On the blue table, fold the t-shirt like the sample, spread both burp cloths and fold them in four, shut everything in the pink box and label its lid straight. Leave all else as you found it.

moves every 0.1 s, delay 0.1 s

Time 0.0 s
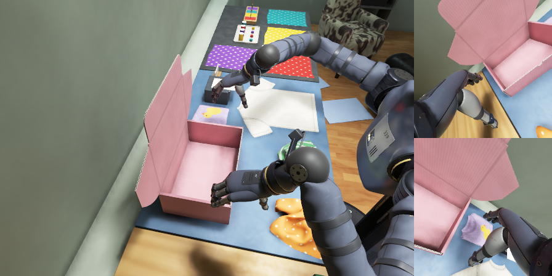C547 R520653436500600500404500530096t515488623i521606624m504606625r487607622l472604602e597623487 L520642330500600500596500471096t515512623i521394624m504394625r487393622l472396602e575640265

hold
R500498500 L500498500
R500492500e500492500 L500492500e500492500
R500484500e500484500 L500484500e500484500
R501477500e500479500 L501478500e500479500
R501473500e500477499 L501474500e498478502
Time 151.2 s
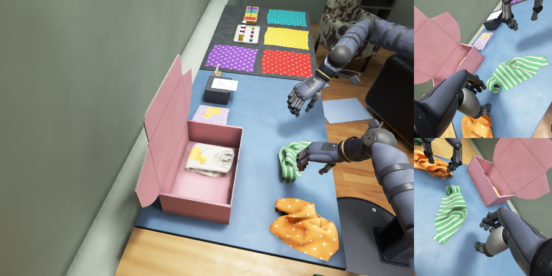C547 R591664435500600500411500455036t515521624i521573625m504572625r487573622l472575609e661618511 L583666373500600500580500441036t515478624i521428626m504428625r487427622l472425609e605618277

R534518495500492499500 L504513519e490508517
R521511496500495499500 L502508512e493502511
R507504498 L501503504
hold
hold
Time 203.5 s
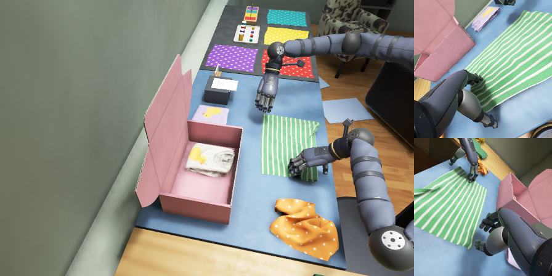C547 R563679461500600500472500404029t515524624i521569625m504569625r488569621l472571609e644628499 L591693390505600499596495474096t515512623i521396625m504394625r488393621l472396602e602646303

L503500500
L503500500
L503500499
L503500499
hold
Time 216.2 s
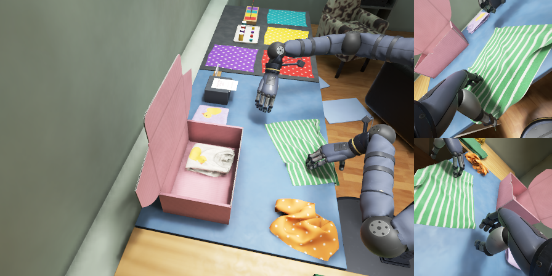C547 R563679461500600500472500404029t515524624i521569625m504569625r488569621l472571609e644628499 L608693395503600499596497473096t515509624i521397625m504394625r488397621l473399604e604654312

hold
Lm500503501
Lm500503501
R501500496500498500500t500499500i500502500m500501500r500501500l500502500
R502502487500494500500 Lm500504501
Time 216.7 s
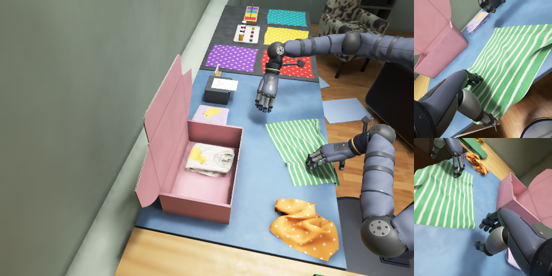C547 R563679461499600500472500404029t515524624i521569625m504569625r488569621l472571609e644628499 L608693395503600499596497473096t515509624i521397625m504395625r488397621l473399604e604654313

R502505481500490500500r500501500
R502507481500489500500
R501509483500490500500
R500510486500491500500
R499512488500493500500
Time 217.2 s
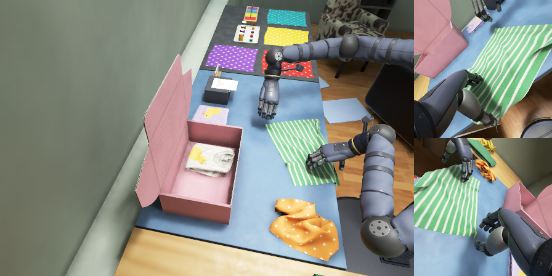C547 R564682452499600500488500401032t515524624i521571625m504570625r488571621l472573609e640630495 L608693395503600499596497473096t515509624i521397625m504396625r488397621l473399604e604654313

R499515490500496500500
R499514494
R499507497
hold
hold
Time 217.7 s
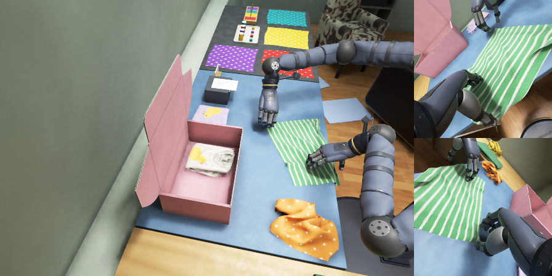C547 R564688448500600500495500400032t515524624i521571625m504570625r488571621l472573609e637633491 L608693395503600499596497473096t515509624i521397625m504397625r488397621l473398604e604654313

R500502496500497500500
R500505492500493499500 Lm499503500
R500507492500491499500
R500507494500492500500
R501508497500495500500
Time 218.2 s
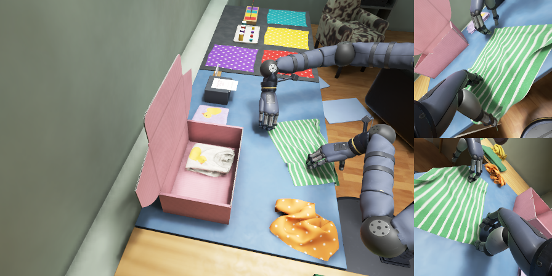C547 R564690446500600500503500400032t515524624i521571625m504570625r488571621l472573609e635634488 L608693395503600499596497473096t515509624i521397625m504398625r488397621l472398604e604654313

R501509500
R500506500
Lm501501500
hold
Lm501500501
